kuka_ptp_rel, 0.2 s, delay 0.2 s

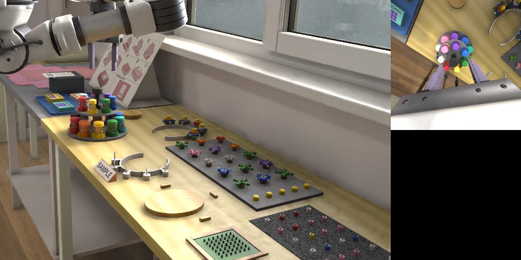R joints 16 104 -77 123 109 -92 46, 496 286 207, -1 0 -100, 89 -46 -1, 58. Torso joints 576. Base. Camera 256 -1178 488, 33 89 -31, 94 -33 5

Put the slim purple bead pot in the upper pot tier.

PTP_REL {A1 2.13, A2 0.45, A3 2.25, A4 2.87, A5 2.10, A6 -0.02, A7 1.24}
GRIP(110.0)
